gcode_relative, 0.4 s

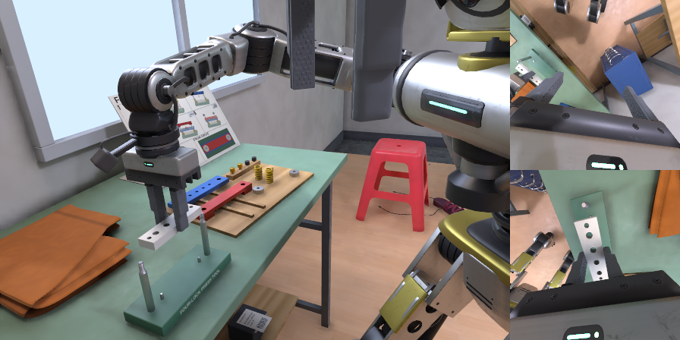R 515 -97 141, 0 1 -100, 78 -62 -1, 32. L 361 180 382, 0 0 -100, 0 100 0, 110. Base. Camera 461 421 424, -16 -91 -38, -98 20 -7

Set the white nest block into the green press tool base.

T1 G91 G1 X0.6 Y-1.0 Z-7.5 A0.0 B0.0 C0.0 S21.2
